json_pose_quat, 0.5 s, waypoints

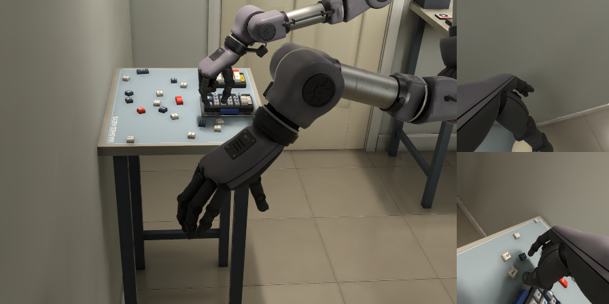R 272 -262 64, 0 -1 -100, 100 7 0, 19, tips 15 23 124, 23 70 126, 5 43 74, -11 40 66, -27 38 59. L 487 386 215, 0 0 -100, -100 0 0, 96, tips 15 12 123, 26 -105 124, 5 -106 125, -16 -106 122, -40 -102 103. Base. Camera 724 992 700, -32 -80 -51, -94 35 4
{"right": {"position": [0.272, -0.262, 0.064], "rotation": [0.001, 0.684, 0.730, -0.003], "gripper": 0.019, "thumb": [0.015, 0.023, 0.124], "index": [0.023, 0.070, 0.126], "middle": [0.005, 0.043, 0.074], "ring": [-0.011, 0.040, 0.066], "little": [-0.027, 0.038, 0.059]}, "left": {"position": [0.487, 0.386, 0.215], "rotation": [0.000, -0.707, 0.707, 0.000], "gripper": 0.096, "thumb": [0.015, 0.012, 0.123], "index": [0.026, -0.105, 0.124], "middle": [0.005, -0.106, 0.125], "ring": [-0.016, -0.106, 0.122], "little": [-0.040, -0.102, 0.103]}, "base": [0.000, 0.000, 0.000]}

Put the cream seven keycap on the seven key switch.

{"right": {"position": [0.351, -0.206, 0.035], "rotation": [0.001, 0.406, 0.914, 0.000], "gripper": 0.020, "ring": [-0.012, 0.041, 0.066]}, "left": {"position": [0.487, 0.386, 0.214]}}
